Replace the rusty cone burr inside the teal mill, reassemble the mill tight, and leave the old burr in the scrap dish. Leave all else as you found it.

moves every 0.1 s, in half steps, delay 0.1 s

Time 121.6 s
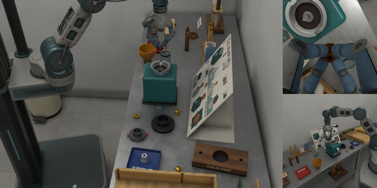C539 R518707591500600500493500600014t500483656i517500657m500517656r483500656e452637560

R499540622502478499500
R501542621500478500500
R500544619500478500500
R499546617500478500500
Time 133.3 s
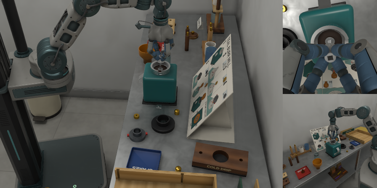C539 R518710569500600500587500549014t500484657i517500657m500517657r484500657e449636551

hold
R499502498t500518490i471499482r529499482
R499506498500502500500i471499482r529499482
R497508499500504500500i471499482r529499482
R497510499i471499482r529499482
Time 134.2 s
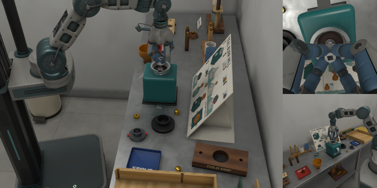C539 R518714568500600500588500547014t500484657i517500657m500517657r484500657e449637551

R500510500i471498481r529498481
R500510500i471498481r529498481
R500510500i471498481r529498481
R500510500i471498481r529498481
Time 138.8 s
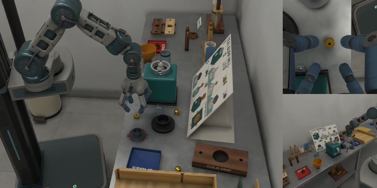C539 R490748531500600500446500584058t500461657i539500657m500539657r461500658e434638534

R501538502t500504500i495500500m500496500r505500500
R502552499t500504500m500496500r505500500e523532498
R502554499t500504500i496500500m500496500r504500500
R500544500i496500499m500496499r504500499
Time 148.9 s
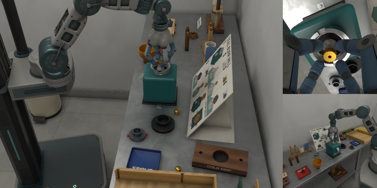C539 R518716569500600500538500408038t500471657i529500657m500528657r471500658e450635551

R499500498500388500500m500501500
R500500500500390500500e499506498
R501500502500390500500
R500500500500390500500
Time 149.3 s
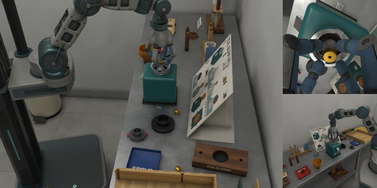C539 R518716569500600500594500466039t500471657i529500657m500529657r471500658e449636551

R502498499500390500500
R500500500500388500500e498510496
R500500500500388500500
R497500499500390500500
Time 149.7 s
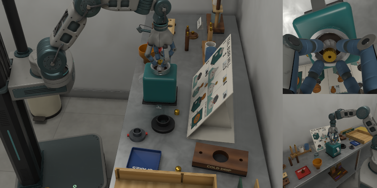C539 R518716568500600500589500546039t500471657i529500657m500529657r471500658e449637551

R501500502500390500500
R501500502500390500500
R500500500500388500500
R499500498500388500500
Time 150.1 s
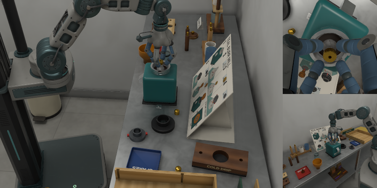C539 R518716569500600501527499596039t500471657i529500657m500529657r471500658e449637551

R500500500499390498500
R500500500499390498500e497510499
R500498500500390500500
R500500500500390500500
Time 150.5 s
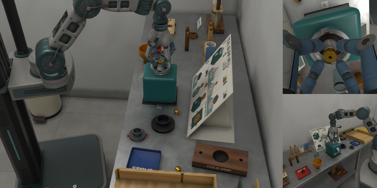C539 R518716568500600500448500585039t500471657i529500657m500529657r471500658e449638551

R501500502500388500500
R498500501499388498500
R499500498499396498500
R500500500500436500500
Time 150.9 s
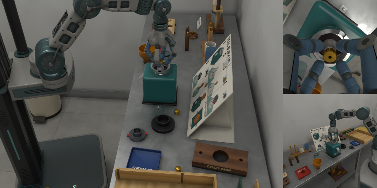C539 R518716568500600500402500520039t500471657i529500657m500529657r471500658e449638551

R501500502500476500500
R500500500
hold
Rt500506500i494500500m500495500r506500500
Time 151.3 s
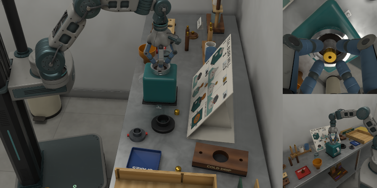C539 R518716568500600500400500500039t500471657i529500657m500529657r471500658e449638551

Rt500512500i488500500m500489500r513500500
R500500500500502500500t500511500i488500500m500489500
Rt500505500i495500500m500495500r506500500
Rt500500499i500500499m500498500r501500499
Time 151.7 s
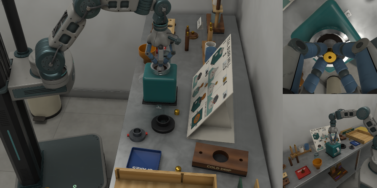C539 R518716568500600500400500501021t500481658i520500658m500521658r480500659e449638551

Rt500508496i488500494m500489495r513500493
R500500500500510500500t500515492i477500488m500479489r524500487
R500500500500548500500t500521489i470500482m500472483r531500481
R500498500500586500500m500472483e500502500
R500498500500606500500
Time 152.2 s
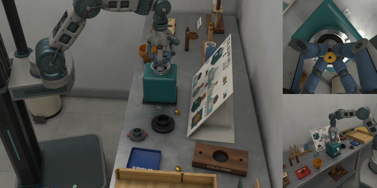C539 R518716568500600500401500516017t500482657i518500657m500519657r482500658e449637551

R500498500500610500500
R500498500500612500500
R500498500500612500500e500502500
R500498500500612500500
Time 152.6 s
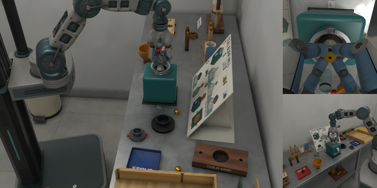C539 R518716568500600500443500582017t500482657i518500657m500519657r482500657e449637551

R500498500500612500500
R500498500500610500500
R500498500500610500500
R500498500500612500500
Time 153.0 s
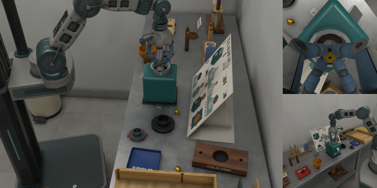C539 R518716568500600500521500598017t500482657i518500657m500519657r482500657e449637551

R500498500500612500500e502506499
R502498499500610500500
R502498499502610499500
R502498499502612499500
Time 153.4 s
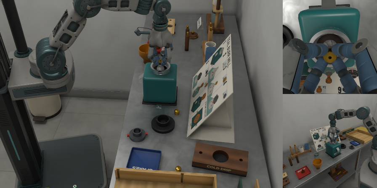C539 R518716569500600499586500551017t500482657i518500657m500519657r482500657e449637551

R501498497500612500500
R501498497500612500500
R501498497500612500500
R501498497500610500500e497498499
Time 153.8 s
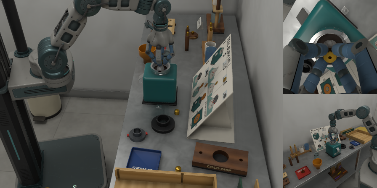C539 R518716569500600500596500471017t500482657i518500657m500519657r482500657e450636551

R499498498500610500500
R499498498500612500500
R499498498500612500500
R499498498500612500500e499502498
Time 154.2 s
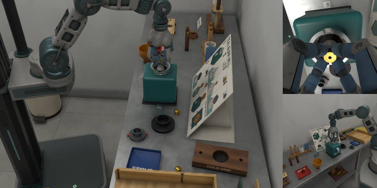C539 R518716569500600500544500410017t500482657i518500657m500519657r482500657e450635552

R499498498500612500500
R499498498500610500500
R499498498500610500500
R499498498500612500500
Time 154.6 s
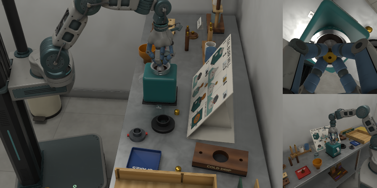C539 R518716569500600500464500407017t500482657i518500657m500519657r482500657e450635552

R499498498500604500500e499500498
R499498498500566500500
hold
hold
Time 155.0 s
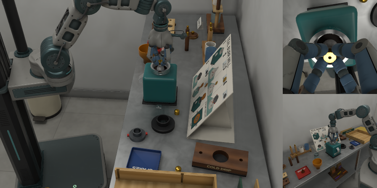C539 R518716569500600500413500451017t500482657i518500657m500518657r482500658e450634552

hold
Rt500509495i485500492m500485492r516500492
Rt500501500i501500500m500501500r501500500
Rt500498500i502500500m500502500r498500500
R499498498500490500500t500496500i504500500m500504500r496500500
R500500500500452500500t500491500i509500500m500509500r490500499
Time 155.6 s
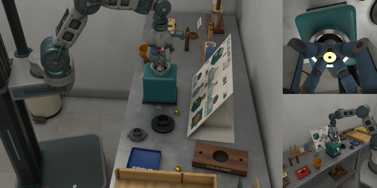C539 R518716568500600500412500452022t500480657i520500657m500521657r479500658e450634552

R500500500500412500500t500490500i509500500r490500499
R500500500500394500500t500494500i506500500r493500499
R500500500500390500500m500502500r498500500
R498500501500388500500
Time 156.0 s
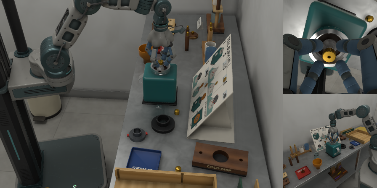C539 R518716568500600500458500409039t500471657i528500657m500529657r470500657e450634552

R499500503500388500500r501500500e499508498
R500500500500390500500
R499500498500390500500
R500500500500390500500
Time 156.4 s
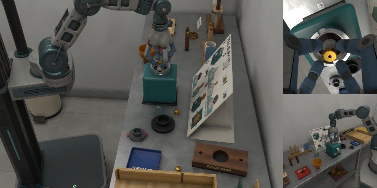C539 R518716568500600500538500408039t500471657i529500657m500529657r470500657e450635551

R501500502500388500500
R500500500500388500500e499508498
R500500500500390500500
R500500500500390500500
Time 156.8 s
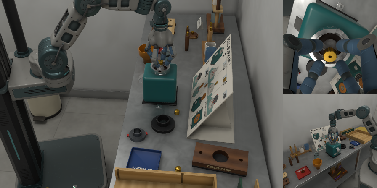C539 R518716568500600500594500466039t500471657i529500657m500529657r470500657e450636551

R501500502500390500500
R500500500500390500500
R500500500500388500500
R500500500500388500500e499506498
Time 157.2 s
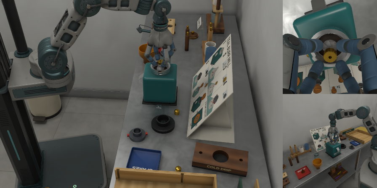C539 R518716568500600500589500545039t500471657i529500657m500529657r470500657e449636551

R500500500500390500500
R499500498500390500500
R500500500500390500500
R501500502500390500500
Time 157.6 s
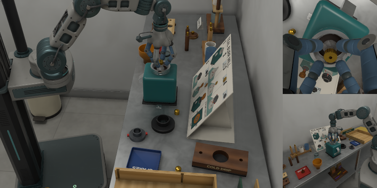C539 R518716568500600500527500596039t500471657i529500657m500529657r470500657e449637551

R500498500500388500500e497508497
R500500500500388500500
R498500501499390498500
R501500502499390498500
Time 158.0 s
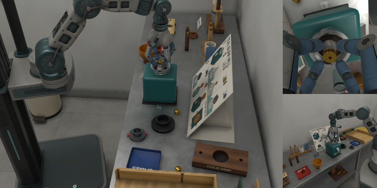C539 R518716568500600500448500585039t500471657i529500657m500529657r470500657e450638551

R500500500500390500500
R499500498500388500500
R500500500500396500500e499508498
R500500500500436500500
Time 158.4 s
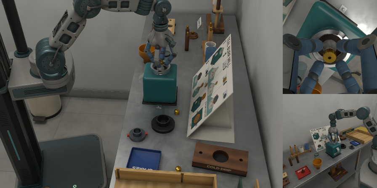C539 R518716568500600500402500520039t500471657i529500657m500529657r470500657e449637551

R500500500500476500500
hold
hold
Rt500505500i494500500m500494500r506500500
R500500500500502500500t500512500i488500500m500488500r512500500
